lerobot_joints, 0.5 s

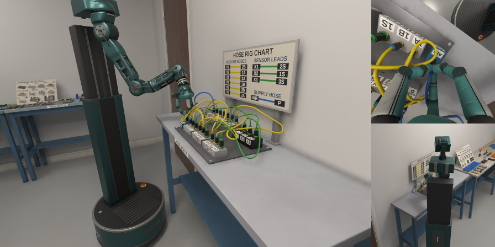R joints -31 19 96 -34 -92 -127, 485 168 966, 2 2 -100, -86 50 -1, 3, tips 0 -10 151, 6 4 149, -10 6 151. Torso joints 789. Base. Camera 1156 -603 1230, -63 71 -30, 76 65 -6
{"j1.pos": -30.5, "j2.pos": 19.2, "j3.pos": 96.4, "j4.pos": -33.9, "j5.pos": -91.5, "j6.pos": -127.2, "grip.pos": 2, "thumb_x.pos": 0.0, "thumb_y.pos": -9.9, "thumb_z.pos": 150.9, "index_x.pos": 6.2, "index_y.pos": 3.6, "index_z.pos": 149.1, "middle_x.pos": -10.1, "middle_y.pos": 5.8, "middle_z.pos": 150.6, "t1.pos": 789.3, "forward.pos": 0.0, "left.pos": 0.0, "turn_left.pos": 0.0}

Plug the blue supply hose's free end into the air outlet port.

{"j1.pos": -30.4, "j2.pos": 18.9, "j3.pos": 94.0, "j4.pos": -33.6, "j5.pos": -89.8, "j6.pos": -126.1, "grip.pos": 3, "thumb_x.pos": 0.0, "thumb_y.pos": 6.6, "thumb_z.pos": 141.4, "index_x.pos": -11.9, "index_y.pos": -6.5, "index_z.pos": 136.3, "middle_x.pos": 10.9, "middle_y.pos": -6.2, "middle_z.pos": 136.1, "t1.pos": 788.2, "forward.pos": 0.0, "left.pos": 0.0, "turn_left.pos": 0.0}
